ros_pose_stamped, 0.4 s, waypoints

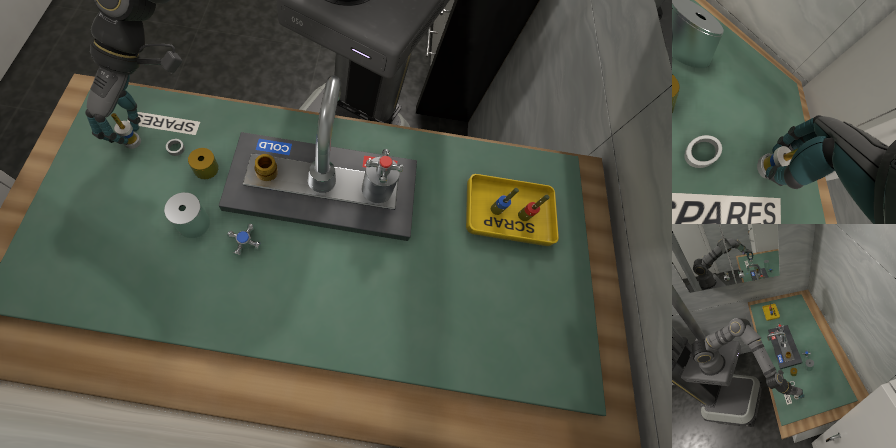R 583 -125 43, 4 0 -100, 99 -10 4, 17, tips 13 24 105, 21 52 105, 5 54 106. Base. Camera 752 372 616, -35 -16 -92, -53 85 5
pose: {position: {x: 0.5825, y: -0.1248, z: 0.0426}, orientation: {x: 0.742, y: 0.671, z: 0.013, w: 0.013}}
gripper: {position: 0.0171}
thumb: {thumb_x: 0.0127, thumb_y: 0.0237, thumb_z: 0.1049}
index: {index_x: 0.0207, index_y: 0.0525, index_z: 0.1053}
middle: {middle_x: 0.0054, middle_y: 0.0543, middle_z: 0.1057}
base: {forward: 0.0000, left: 0.0000, turn_left: 0.000}

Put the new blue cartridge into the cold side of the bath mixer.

pose: {position: {x: 0.5810, y: -0.1195, z: 0.0707}, orientation: {x: 0.744, y: 0.667, z: 0.013, w: 0.012}}
gripper: {position: 0.0000}
thumb: {thumb_x: 0.0138, thumb_y: 0.0385, thumb_z: 0.1008}
index: {index_x: 0.0196, index_y: 0.0482, index_z: 0.1034}
middle: {middle_x: 0.0054, middle_y: 0.0468, middle_z: 0.1026}
base: {forward: 0.0001, left: 0.0000, turn_left: -0.001}
